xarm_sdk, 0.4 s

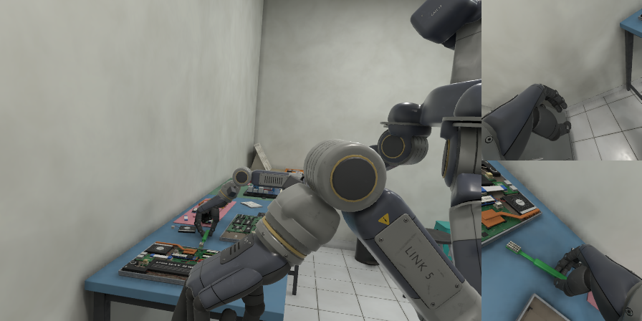R 661 -320 16, -1 1 -100, 99 13 0, 9, tips 15 35 125, 24 59 126, 6 59 126, -10 42 56, -22 42 51. L 433 429 154, 0 -1 -100, -98 -20 0, 26, tips 15 -26 124, 23 -67 125, 7 -67 125, -10 -40 66, -22 -39 59. Base. Camera 363 763 404, 17 -98 -11, -98 -18 7
right.set_servo_cartesian([660.8, -320.1, 15.5, -179.8, -0.6, 97.3])
right.set_gripper_position(81)
right.move_thumb(15.2, 34.9, 124.7)
right.move_index(24.0, 58.9, 125.7)
right.move_middle(5.9, 59.1, 125.9)
right.move_ring(-9.9, 42.4, 55.9)
right.move_little(-21.8, 41.8, 50.7)
left.set_servo_cartesian([432.7, 429.1, 154.5, 179.8, -0.3, -78.5])
left.set_gripper_position(229)
left.move_thumb(14.9, -26.2, 124.4)
left.move_index(23.4, -67.0, 125.2)
left.move_middle(6.8, -67.1, 125.4)
left.move_ring(-9.9, -39.9, 65.9)
left.move_little(-21.6, -38.8, 59.5)
base.move(0.0, 0.0, 0.0)

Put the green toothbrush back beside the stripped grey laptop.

right.set_servo_cartesian([660.7, -320.0, 15.7, -179.7, -0.7, 97.3])
right.set_gripper_position(111)
right.move_thumb(15.1, 32.4, 124.9)
right.move_index(23.6, 61.2, 125.7)
right.move_middle(6.2, 61.3, 126.0)
right.move_ring(-10.0, 42.7, 55.8)
right.move_little(-21.0, 41.0, 51.2)
left.move_thumb(15.1, -26.3, 124.4)
left.move_index(23.4, -67.1, 125.2)
left.move_middle(6.8, -67.2, 125.3)
left.move_little(-20.9, -39.5, 59.6)
